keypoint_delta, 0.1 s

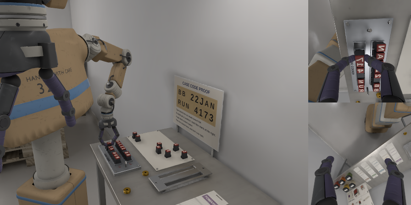R -165 150 304, 0 100 0, 28 0 96, 126, tips 0 -74 146, 0 74 147. L -235 575 1096, 0 100 0, 89 0 45, 16, tips 0 17 145, 0 -16 146. Base. Camera 630, 0 30 95, 100 0 0

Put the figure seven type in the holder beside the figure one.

R500500500500500500500500500i500500500 L500501500487499493514499506t500488495i500519492 B500500500
